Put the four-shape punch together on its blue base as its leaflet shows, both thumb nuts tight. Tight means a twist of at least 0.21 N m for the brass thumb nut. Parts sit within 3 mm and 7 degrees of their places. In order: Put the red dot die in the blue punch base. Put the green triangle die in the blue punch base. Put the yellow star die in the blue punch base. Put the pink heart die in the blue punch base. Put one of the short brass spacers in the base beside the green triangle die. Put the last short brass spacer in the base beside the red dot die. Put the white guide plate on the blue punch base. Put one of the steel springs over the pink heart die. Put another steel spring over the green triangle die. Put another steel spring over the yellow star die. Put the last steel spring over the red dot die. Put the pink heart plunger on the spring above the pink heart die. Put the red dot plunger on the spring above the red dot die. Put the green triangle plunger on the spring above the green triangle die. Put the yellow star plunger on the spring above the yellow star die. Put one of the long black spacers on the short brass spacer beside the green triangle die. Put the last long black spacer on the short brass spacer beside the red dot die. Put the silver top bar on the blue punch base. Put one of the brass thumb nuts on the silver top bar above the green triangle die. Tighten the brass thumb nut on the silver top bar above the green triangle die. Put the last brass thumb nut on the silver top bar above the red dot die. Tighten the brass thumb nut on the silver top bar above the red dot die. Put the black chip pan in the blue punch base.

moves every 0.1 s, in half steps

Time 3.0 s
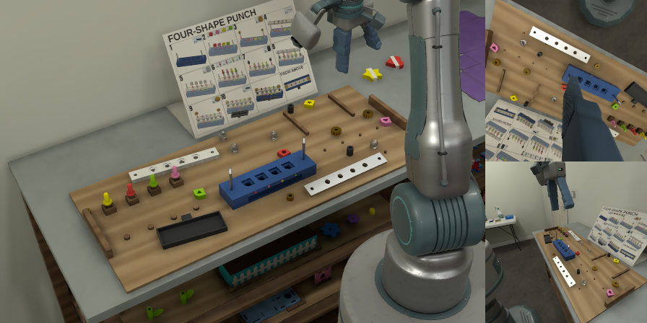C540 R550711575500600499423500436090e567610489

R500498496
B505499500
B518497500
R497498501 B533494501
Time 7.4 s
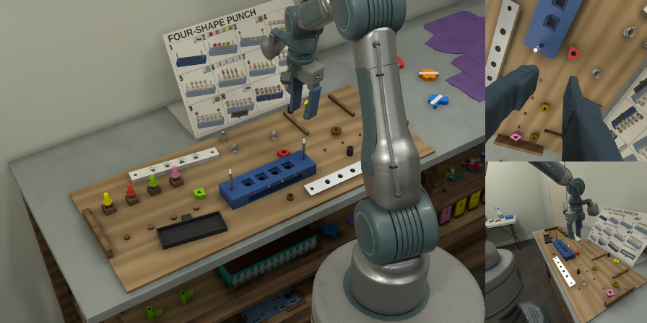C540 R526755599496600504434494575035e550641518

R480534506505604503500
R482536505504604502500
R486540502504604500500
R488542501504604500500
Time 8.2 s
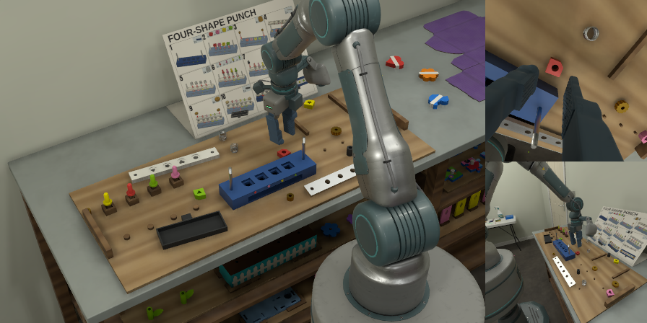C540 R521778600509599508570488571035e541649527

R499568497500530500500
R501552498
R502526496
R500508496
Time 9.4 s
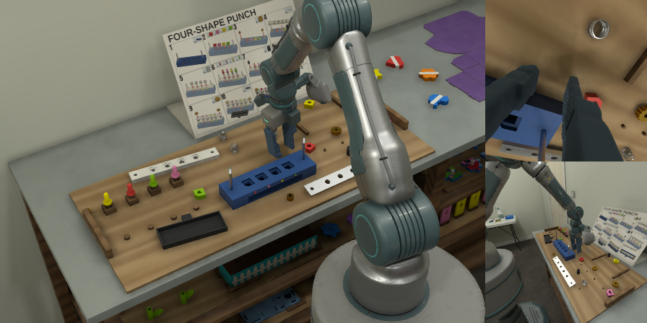C540 R521787600509599507575488565035e539654533

hold
R503478499
R512458503
R540458514502492501500
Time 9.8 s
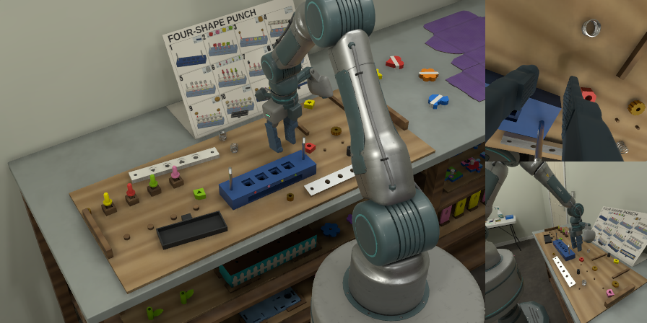C540 R523782601509599508575488565035e540652531

R570476525500482500500
R579500529501478498500
R568518526501480498500
R540530513501486498500
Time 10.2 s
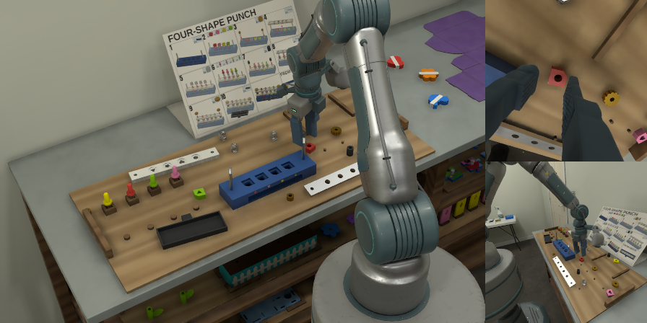C540 R536782606508599509566488575035e547652534

R518530504
R504518497
hold
hold
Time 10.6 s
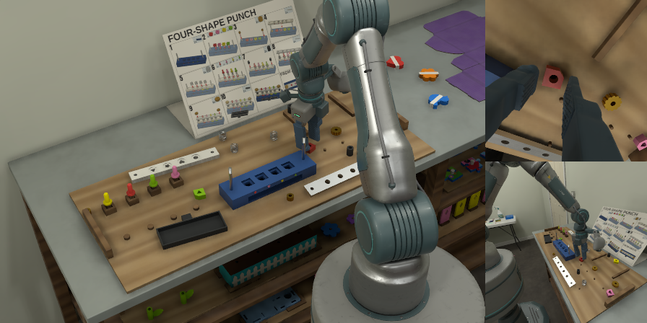C540 R538787607508599509564488576035e548654536

hold
R499512497500502500500
R498524495500504500500
R498524495
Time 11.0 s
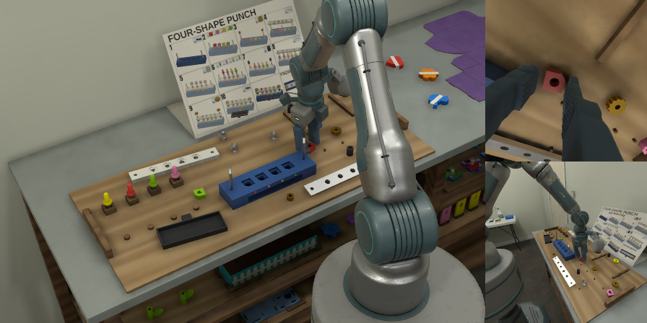C540 R538790607508599509565488575035e547656537

R498514495500502500465
R497506496
R499500497
hold
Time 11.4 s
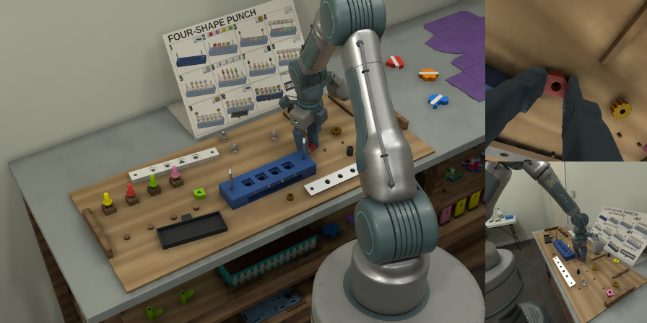C540 R538792607508599509565488575025e547657539

hold
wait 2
R499494497
R499486497
R499462497
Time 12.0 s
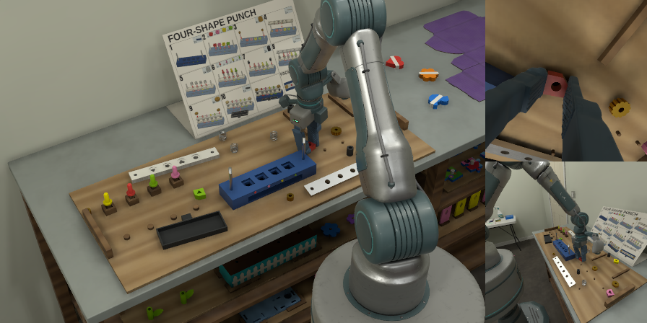C540 R538791607508599509565488575025e547656538

R500436496
R502404496
R498384495500494500500
R480386482500462500500
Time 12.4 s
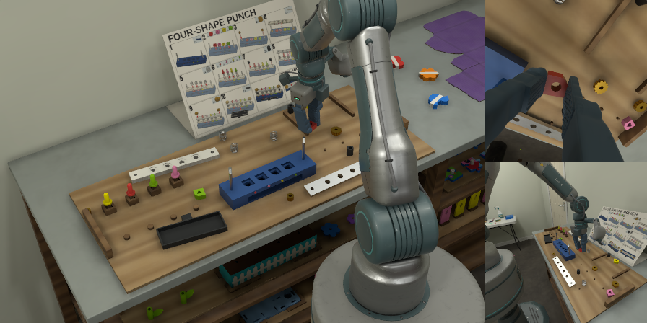C540 R538770606508599510562488578025e549648529

R461408461498428499500
R446450446500408500500
R436486439500402500500
R434508438500400500500
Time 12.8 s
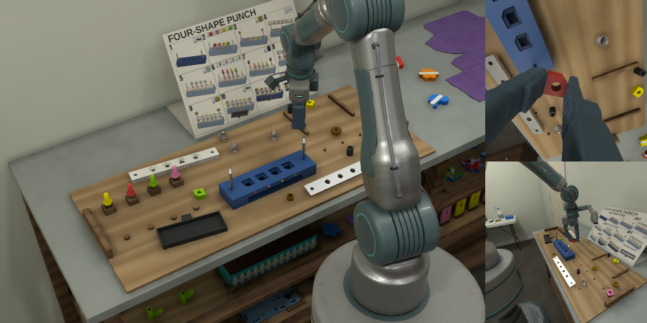C540 R526762595501599513500487599025e549641516

R436510439500398500500
R440510440499398502500
R442510441499398502500
R443512442497400501500
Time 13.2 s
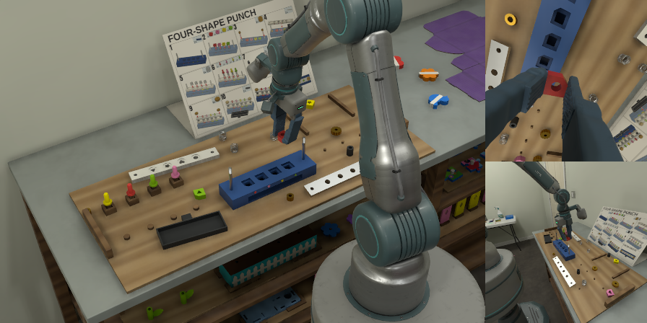C540 R513764583492599510433488573025e546639511

R444512440497400501500
R443512439499398502500
R440512436499398502500
R436514434500398500500
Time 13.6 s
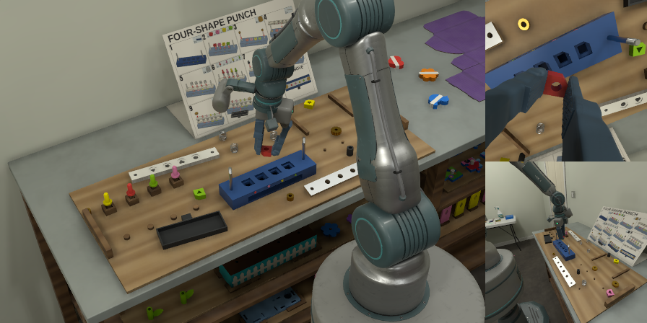C540 R501767571488599502401488509025e543638509

R436520434498400499500
R448542442497412501500
R461562457497428501500
R480560477499458502500
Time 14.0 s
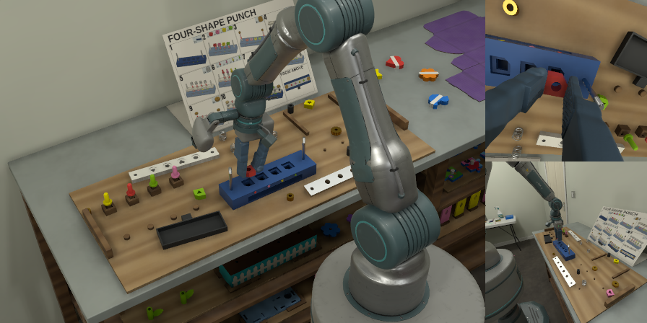C540 R491777561490599494413488452025e535642511

R494544490499484502500
R504522497
hold
hold
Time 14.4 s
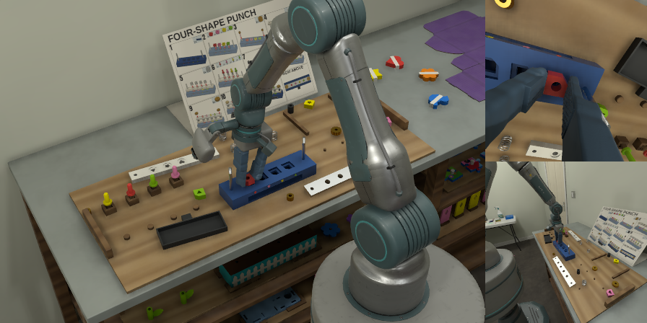C540 R491782560489599493415487450025e532644515

hold
R502500501490500502500
R503502504480500504500
R502504505482500505500
